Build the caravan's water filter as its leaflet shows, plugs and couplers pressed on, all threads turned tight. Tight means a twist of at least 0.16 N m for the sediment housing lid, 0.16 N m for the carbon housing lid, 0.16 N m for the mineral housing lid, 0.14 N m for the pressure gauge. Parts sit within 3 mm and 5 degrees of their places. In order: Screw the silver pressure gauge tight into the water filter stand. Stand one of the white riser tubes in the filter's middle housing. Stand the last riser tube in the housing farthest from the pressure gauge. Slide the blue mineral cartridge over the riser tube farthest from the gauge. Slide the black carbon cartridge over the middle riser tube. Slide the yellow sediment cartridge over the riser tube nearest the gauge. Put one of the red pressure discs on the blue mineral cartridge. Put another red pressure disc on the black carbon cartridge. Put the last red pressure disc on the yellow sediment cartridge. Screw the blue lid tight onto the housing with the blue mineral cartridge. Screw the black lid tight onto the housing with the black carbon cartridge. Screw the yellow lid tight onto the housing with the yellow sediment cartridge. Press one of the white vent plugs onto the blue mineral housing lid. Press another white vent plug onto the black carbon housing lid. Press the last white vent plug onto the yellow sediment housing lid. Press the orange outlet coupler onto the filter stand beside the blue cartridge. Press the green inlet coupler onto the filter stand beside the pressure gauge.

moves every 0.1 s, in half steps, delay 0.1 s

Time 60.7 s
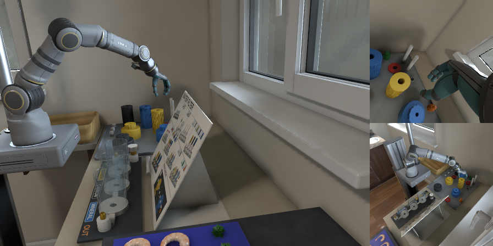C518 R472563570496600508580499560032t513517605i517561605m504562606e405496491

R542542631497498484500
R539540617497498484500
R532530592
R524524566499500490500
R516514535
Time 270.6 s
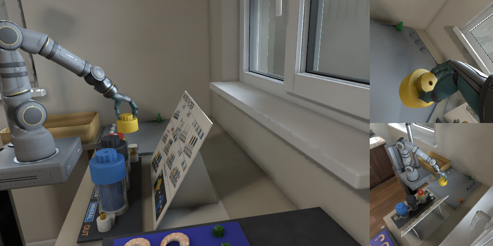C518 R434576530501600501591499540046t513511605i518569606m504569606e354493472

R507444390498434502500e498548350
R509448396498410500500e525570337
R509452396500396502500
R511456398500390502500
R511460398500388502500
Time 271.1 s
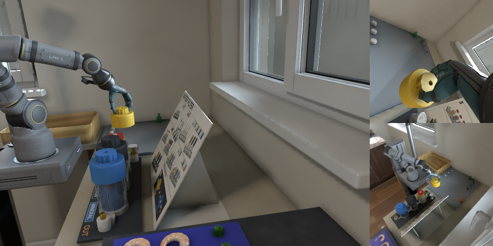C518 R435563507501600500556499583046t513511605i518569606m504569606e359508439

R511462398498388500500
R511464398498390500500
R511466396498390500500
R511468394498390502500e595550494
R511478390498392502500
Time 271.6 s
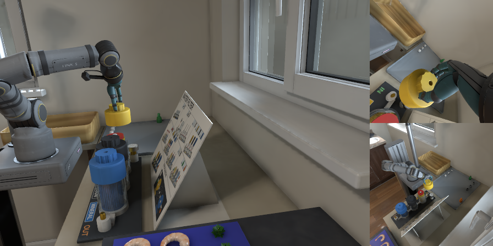C518 R437555485501600501476499597046t513511605i518569606m504569606e377523429

R511490392498398502500e571522517
R508510414498418500500e545500521
R504524442498440500500e519480523
R502524472496464500500e507478518
Re503484512
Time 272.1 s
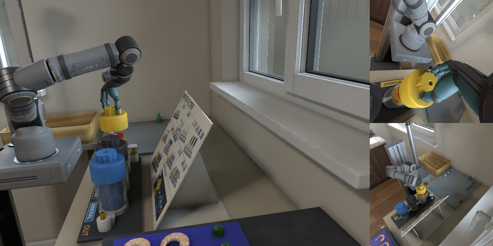C518 R438555467500600502425499566046t513511605i518569606m504569606e386525432

R502502496
hold
hold
hold
hold
R500500502
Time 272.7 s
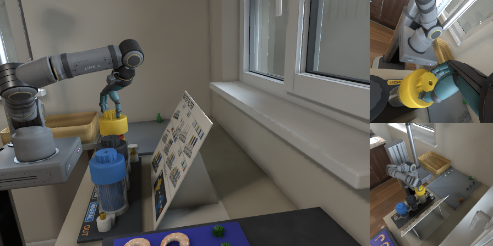C518 R439557465500600500420500560046t513511605i518569606m504569606e387523433

hold
R500498504
R500498502
hold
hold
R500510500502478500500e503474522
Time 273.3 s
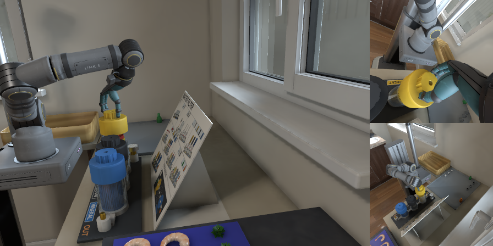C518 R438557466500600500420500560046t513511605i518569606m504569606e387523433

R500520500502454500500e507448549
R500526500502430500500e509430571
R500528498502424498500e512440569
R500528498502438498500e511464547
R500530500502460500500e509490519
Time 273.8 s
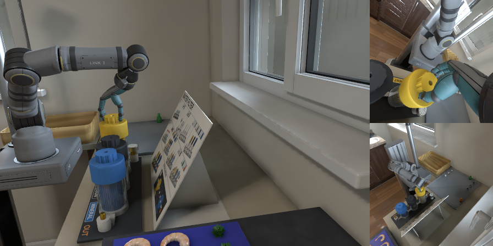C518 R438562466500600502403499524046t513511605i518569606m504569606e389512445

R500530500e506502500
R500530500500494500500
R502520500
R502510500500504498500
R500502500500532500500
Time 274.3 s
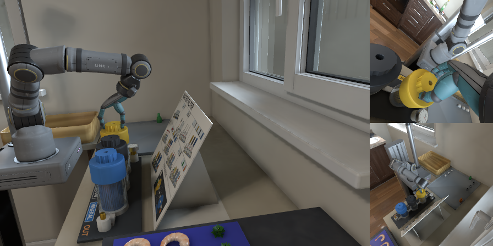C518 R438568466500600502401499512046t513511605i518569606m504569606e390513445

R498500498500566500500
R498500498500600500500e458484491
R498500498500622500500
R496500500500634500500t505528493m500488497e421460507
R496500500500638500500
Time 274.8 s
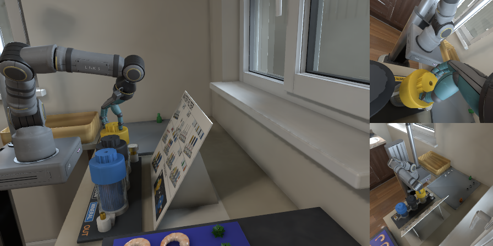C518 R438568466501600501426500567046t512511604i518569605m504569606e380509444

R496500502502640502500e405438550
R498498502502638500500
R498498502502622500500
R498500502500604500500
R498502502500590502500e445472575
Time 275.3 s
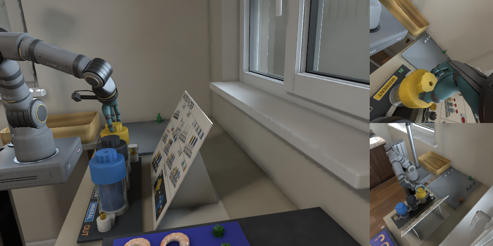C518 R438568466503600500516500599046t512511604i518569605m503569605e362496459

R498502502502598504500e420494529
R498500504502616502500
R498500504500632500500
R500500504498638500500
R500500504500634500500
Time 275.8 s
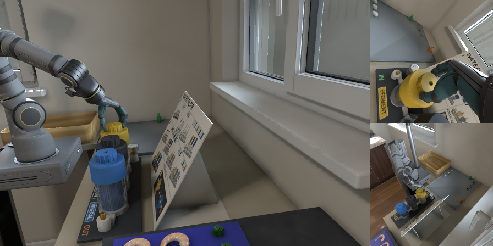C518 R438568466500600499584501554046t512511604i518569605m503569605e343496468

R502500504500628498500
R502500504500624498500
R502500504500624500500
R502500504500626500500
R504500504498632502500
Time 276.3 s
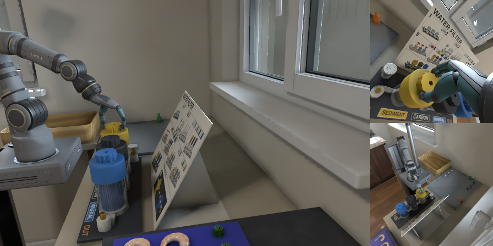C518 R438568466499600499592500461045t512511604i518570605m503570605e342495493

R504502502498636502500e577492543
R504502502498638502500
R504500500498640500500
R504500500498640500500
R504498500498640498500
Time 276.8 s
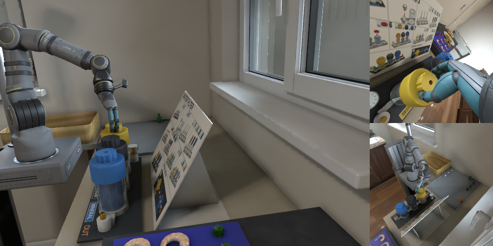C518 R438568466497600500525501403045t513512604i518570605m503570605e357493495

R504498498500638498500
R504500496500638500500
R502500496500640502500e594542442
R502500496498632504500e567530484
R502500498498606504500e542518509
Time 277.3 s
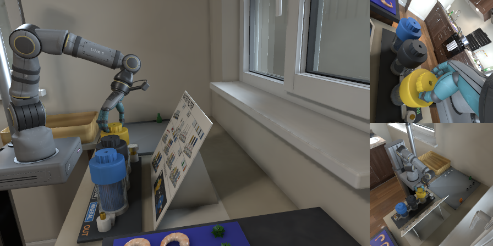C518 R438569466499600502421501439045t513511604i518570605m503570605e386499468

R500498498500580502500e525508518
R500500498500562500500e516502531
R500500498500556500500e515498551
R500500498500554500500e516500565
R500500498500556500500e519504571
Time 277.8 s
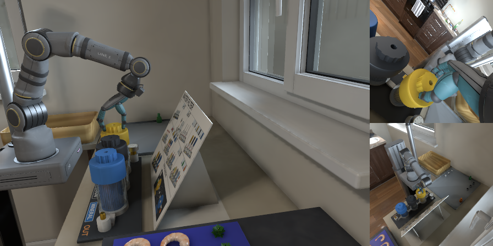C518 R438569466499600502400499492045t513511604i518570605m503569605e390500476

R498500498500556500500e521510574
R498500498500554500500e525516572
R500498498498540500500
Re512510529
hold
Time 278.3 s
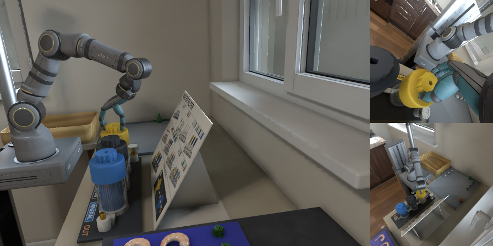C518 R438569466500600502404500529045t513511604i518570605m503569605e394502488

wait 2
Rt502524495i499484498m501490498
Rt501510499i499493500m500496500
Rt500499500i500501500m500501500
Rt500499500i500501500
Rt500499500i500502500m500501500
Rt500498500i500502500m500502500
Rt500496500i500504500m500504500
Rt500490500i500509500m501510500
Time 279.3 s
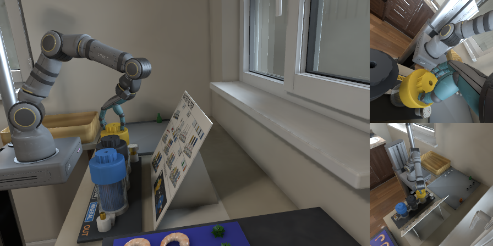C518 R438569466500600502405500530052t513508604i518573605m503572606e395503489

Ri500507500m501508500
Rt500495500i500502500m500503500
R500500500500498500500
R500494500500476500500
R502488500500444500500
